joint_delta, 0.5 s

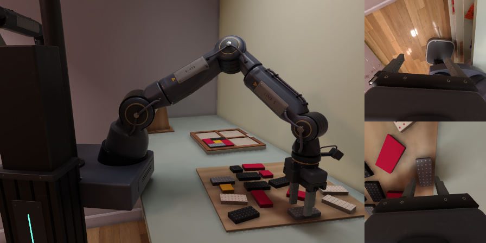R joints 77 41 -46 80 44 55 -62, -60 -686 40, 0 0 -100, -93 -36 0, 48. L joints 1 -4 3 106 -20 80 6, 340 286 314, 0 0 -100, 0 -100 0, 110. Torso joints 523. Base. Camera -722 -454 436, 96 13 -25, 14 -99 -1

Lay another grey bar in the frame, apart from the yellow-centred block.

R507510509500508489494485 B500500500
